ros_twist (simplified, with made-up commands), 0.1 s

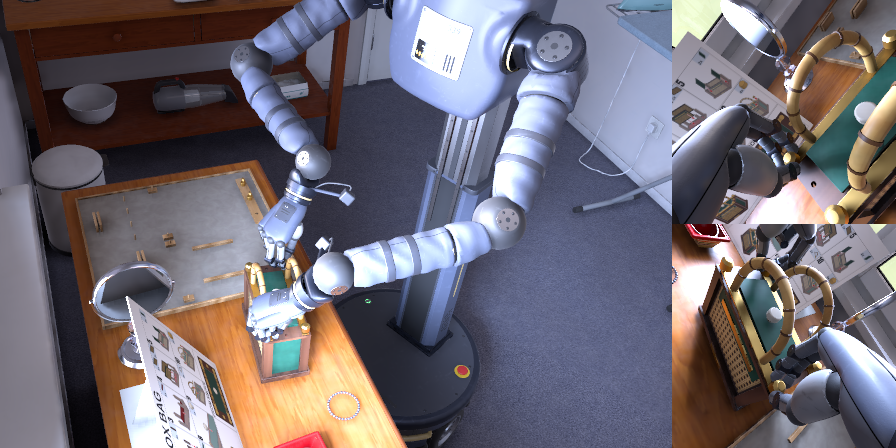R 487 -49 146, 0 -1 -100, 99 15 -1, 8, tips 15 34 124, 24 57 125, 6 58 125, -10 43 56, -22 42 51. L 644 78 146, 1 0 -100, -66 75 -1, 4, tips 19 -38 124, 26 -62 127, 6 -53 123, -10 -43 56, -22 -42 51. Base. Camera 1247 684 1202, -58 -46 -67, -68 73 9

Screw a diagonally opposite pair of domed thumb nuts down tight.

right_twist: {linear: {x: 0.000, y: 0.000, z: 0.000}, angular: {x: 0.00, y: 0.00, z: 0.00}}
right_gripper: {position: 0.000}
right_thumb: {thumb_x: 0.000, thumb_y: 0.000, thumb_z: 0.000}
right_index: {index_x: 0.000, index_y: 0.000, index_z: 0.000}
right_middle: {middle_x: 0.000, middle_y: 0.000, middle_z: 0.000}
right_ring: {ring_x: 0.000, ring_y: 0.000, ring_z: 0.000}
right_little: {little_x: 0.000, little_y: 0.000, little_z: 0.000}
left_twist: {linear: {x: 0.000, y: 0.000, z: 0.000}, angular: {x: 0.00, y: 0.00, z: 0.00}}
left_gripper: {position: 0.000}
left_thumb: {thumb_x: 0.010, thumb_y: 0.124, thumb_z: 0.055}
left_index: {index_x: 0.032, index_y: -0.105, index_z: 0.040}
left_middle: {middle_x: 0.004, middle_y: -0.021, middle_z: 0.010}
left_ring: {ring_x: 0.000, ring_y: 0.000, ring_z: 0.000}
left_little: {little_x: 0.000, little_y: 0.000, little_z: 0.000}
cmd_vel: {linear: {x: 0.000, y: 0.000}, angular: {z: 0.00}}
